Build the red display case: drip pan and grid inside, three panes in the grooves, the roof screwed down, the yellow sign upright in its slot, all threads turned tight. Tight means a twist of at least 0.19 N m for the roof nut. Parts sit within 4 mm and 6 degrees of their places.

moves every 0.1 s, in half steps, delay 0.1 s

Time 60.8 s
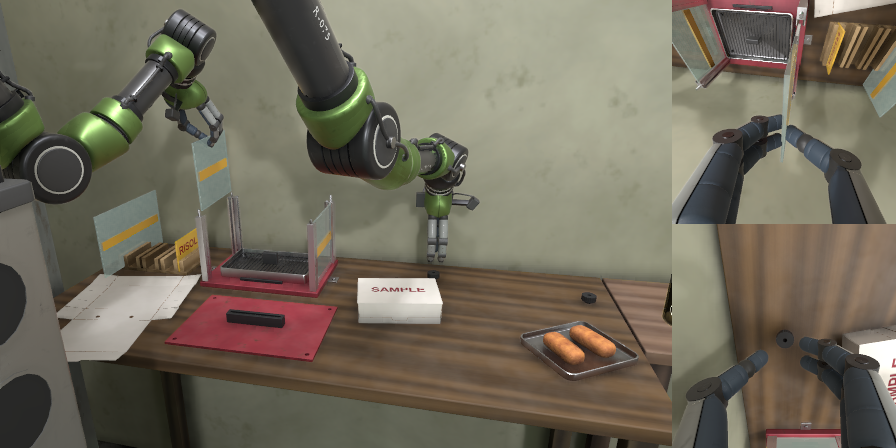C519 R549604505500600500486500401034t500474645i512525646m488525647e501526416 L426540519523586545405510530000t500508644i512493646m488493646e387536429

R496500499500500498500
hold
hold
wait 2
L496498499
hold
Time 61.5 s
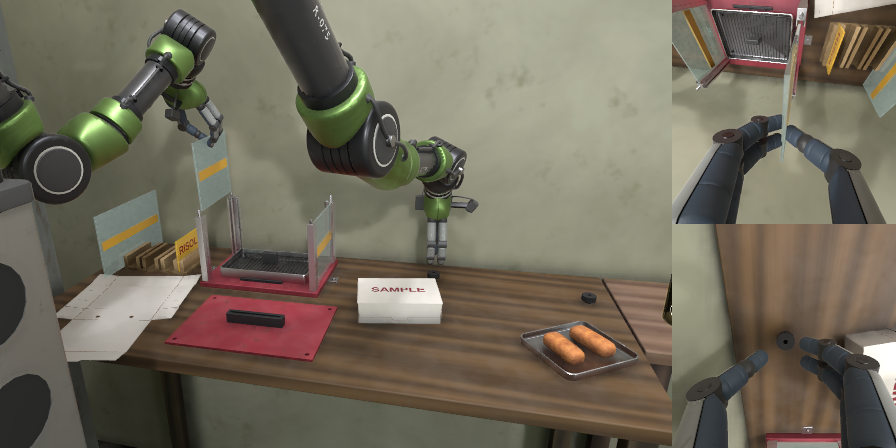C519 R549604505500600500486500401034t500474645i512525646m488525647e501525417 L426541519523586545405510530000t500508644i512493646m488493646e387536428

R496496499
hold
hold
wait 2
L498502498502500500500
L498506498
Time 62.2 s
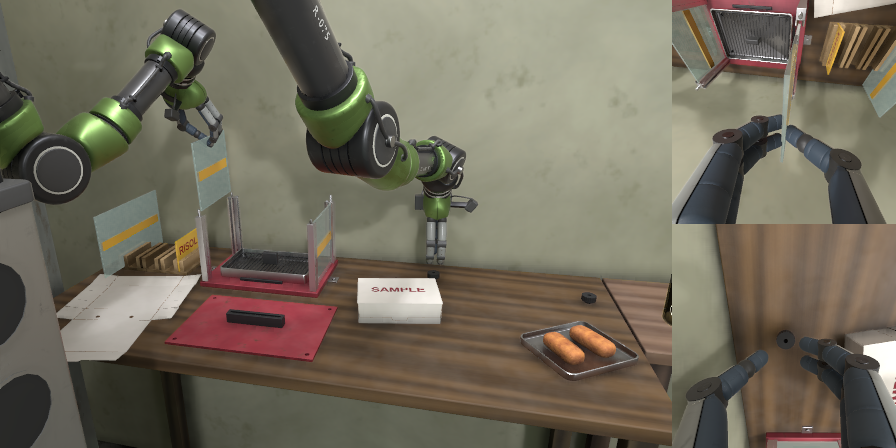C519 R548604505500600500486500401034t500474645i512525646m488525647e501525417 L425541519523586545405510530000t500508644i512493646m488493646e386536428

L498510498502498500500t500472483i500525485m500524486
L497510496
L497510496
L497508494
L497508496
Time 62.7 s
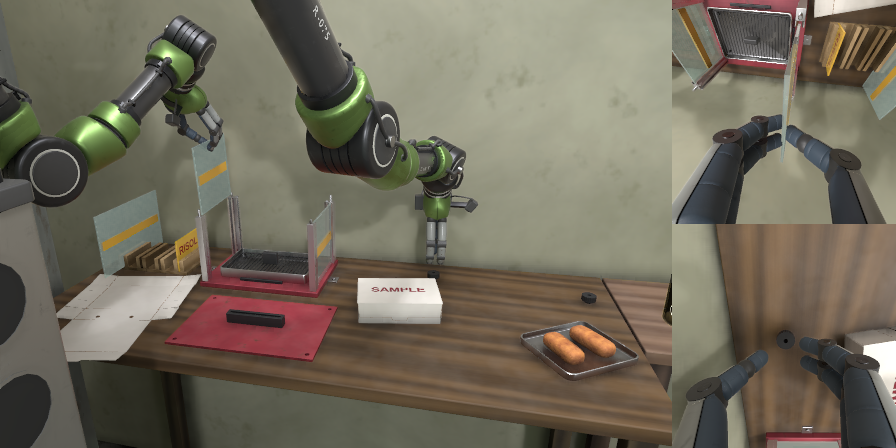C519 R548604505500600500486500401034t500474645i512525646m488525647e501525417 L425543519522586546405510529000t500508644i512493646m488493646e386536427

L498506498498500500500
L498506502496500501500
L499504504496500501500
L499504504496500501500
L499504504496500501500
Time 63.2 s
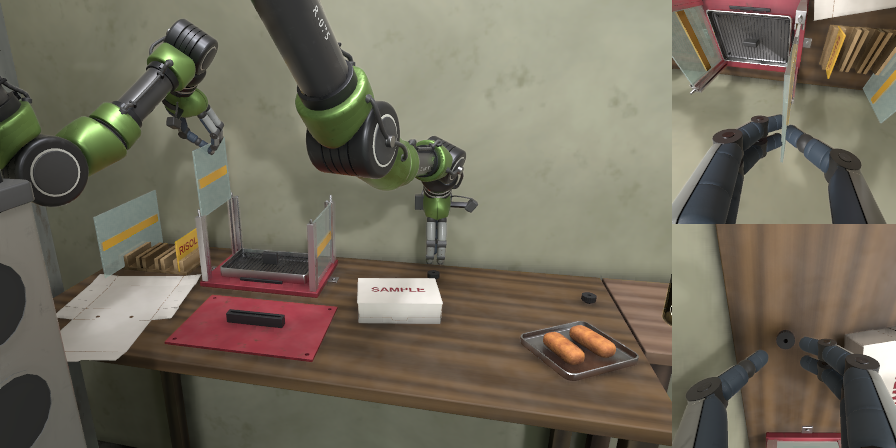C519 R548604505500600500486500401034t500474645i512525646m488525647e501525417 L425545519522587544405510529000t500508644i512493646m488493646e386536427

L499504504496500501500
L499504504496500501500
hold
hold
hold
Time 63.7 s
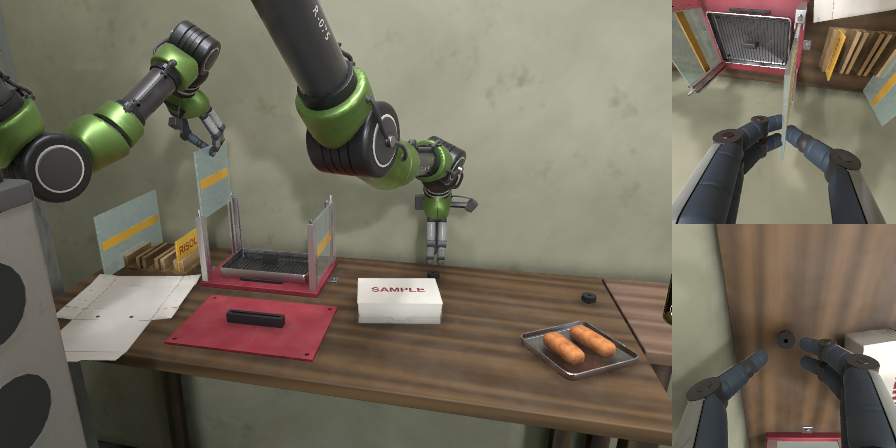C519 R548604505500600500486500401034t500474645i512525646m488525647e501525417 L426546521522588542405510528000t500508644i512493646m488493646e387535429

L497512496
L497528496
L498552498
L498570498
L498584498
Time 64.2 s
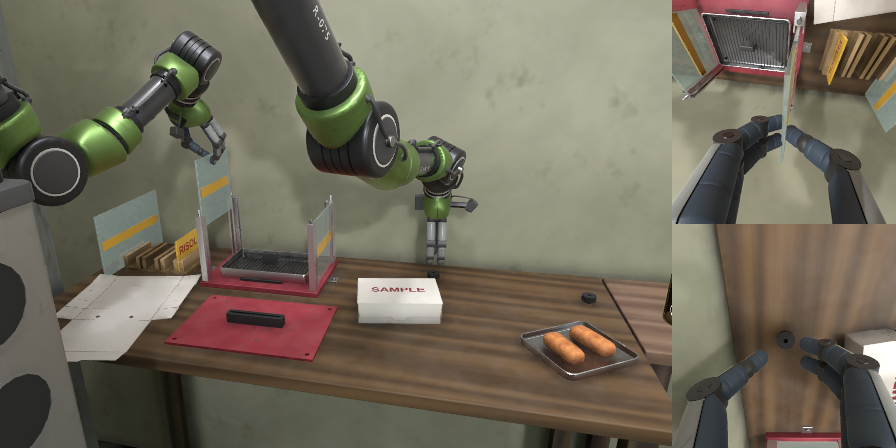C519 R548604505500600500486500401034t500474645i512525646m488525647e501525417 L426552521521588542405510528000t500508644i512493646m488493646e386536428

L497588496
L497590496
L497588496500500500500
L497580496
L498568498
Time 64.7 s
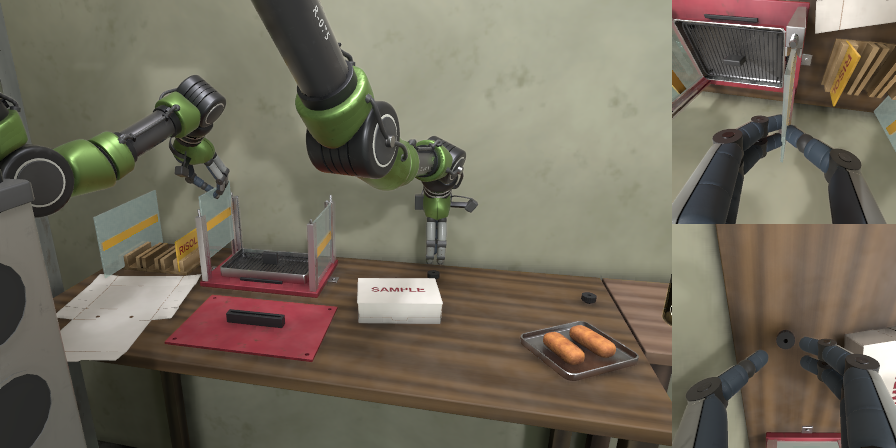C519 R548604505500600500486500401034t500474645i512525646m488525647e501525417 L425572520521589541405510528000t500508644i512493646m488493646e382539423

L498548498
L498532498
L497516496
Lt500473484i500525484
hold
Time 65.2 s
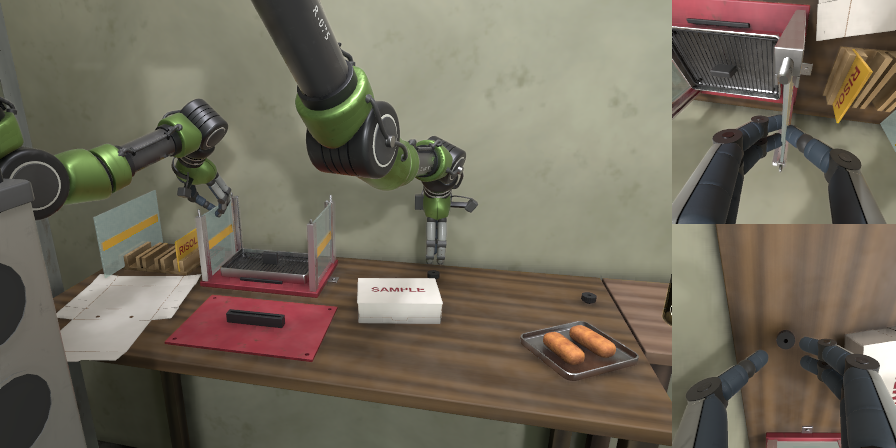C519 R548604505500600500486500401034t500474645i512525646m488525647e501525417 L425581520521588542405510528000t500508644i512493646m488493646e381539421

L498498498
hold
Lt500479489i500519489m500519490
Lt500493497i500507497m500507497
Lt500501500i500499500m500499500
L498496498t500502500i500498500m500498500
L497494496t500503500i500497500m500497500
L495486493t500504500i500497500m500496500
L491472485
